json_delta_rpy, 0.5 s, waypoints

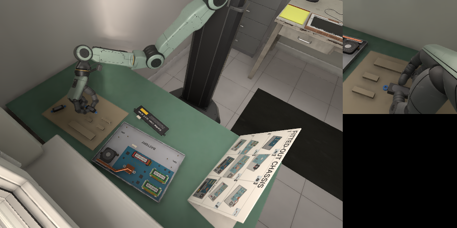R 693 -275 50, 4 41 -91, 100 -7 1, 6, tips 22 38 129, 24 72 131, 8 54 76, -13 52 68. Base. Camera 991 291 836, -52 -24 -82, -51 86 7

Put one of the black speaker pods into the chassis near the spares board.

{"arm": {"position": {"x": 0.9, "y": 82.4, "z": 2.9}, "rotation": {"roll": -0.3, "pitch": -0.6, "yaw": -34.3}, "grip": 0.00, "thumb": {"thumb_x": 1.2, "thumb_y": 6.0, "thumb_z": -2.6}, "index": {"index_x": 0.9, "index_y": -5.6, "index_z": -3.1}, "middle": {"middle_x": 0.0, "middle_y": -0.3, "middle_z": 0.3}, "ring": {"ring_x": 0.0, "ring_y": 0.1, "ring_z": 0.0}}, "base": {"forward": 0.1, "left": 0.0, "turn_left": 0.0}}
